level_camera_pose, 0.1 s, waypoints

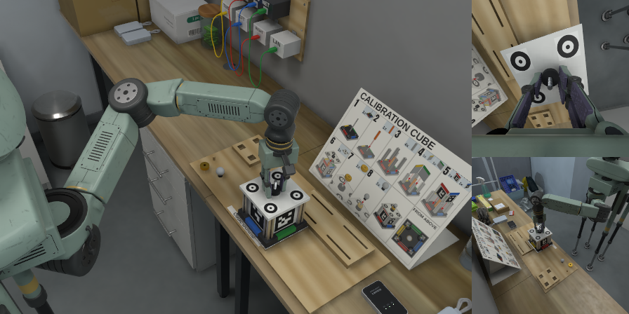R 107 830 782, 0 100 0, -96 0 -26, 30. Base. Camera 985, 1 68 73, 100 -1 0
R527707446500600500404500474030 B500500500

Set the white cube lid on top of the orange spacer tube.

R527707446500600500404500474042
